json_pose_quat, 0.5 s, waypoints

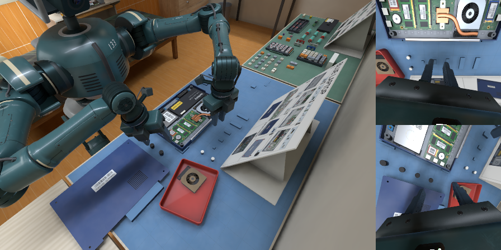R 421 -53 103, 13 26 -96, 78 56 26, 68. L 515 148 86, -1 0 -100, 23 97 0, 24. Base. Camera 737 -261 594, -43 49 -76, 77 64 -3
{"right": {"position": [0.421, -0.053, 0.103], "rotation": [0.000, 0.443, 0.884, 0.149], "gripper": 0.068}, "left": {"position": [0.515, 0.148, 0.086], "rotation": [0.005, -0.114, -0.993, -0.001], "gripper": 0.024}, "base": [0.000, 0.000, 0.000]}

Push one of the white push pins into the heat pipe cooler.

{"right": {"position": [0.427, -0.174, 0.117], "rotation": [0.003, 0.280, 0.937, 0.208]}, "left": {"position": [0.566, 0.053, 0.057], "rotation": [0.004, -0.018, -1.000, -0.001]}}
